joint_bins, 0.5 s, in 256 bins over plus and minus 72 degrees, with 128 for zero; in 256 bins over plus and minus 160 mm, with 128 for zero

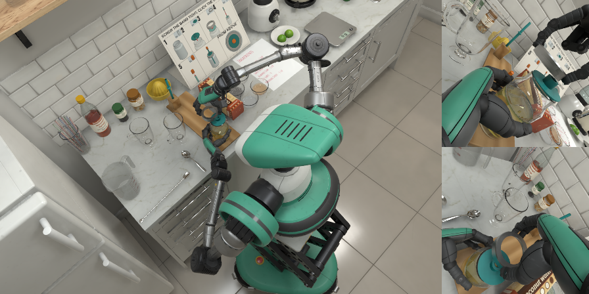R joints 136 53 -106 121 -86 61 -141, 457 -86 1088, 0 0 -100, 85 52 -1, 64, tips 15 8 124, 24 87 125, 6 87 125, -10 42 56, -22 41 51. L joints 25 34 -54 131 -16 -34 136, 426 -89 989, 21 -97 -8, -98 -21 1, 73, tips 16 -3 125, 21 -90 125, 4 -91 125, -12 -92 121, -27 -89 109. Torso joints 230. Base. Camera -217 461 2229, 40 -33 -85, -78 -62 -12

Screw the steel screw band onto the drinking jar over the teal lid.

130 135 129 139 126 130 132 130 128 128 128 128 128 128 128 128 128 128 128 128 128 128 128 128 128 128 128 128 128 128 154 128 128 128 128 128 128 128 128 128 128 128 128 128 128 128 128 128 128 128
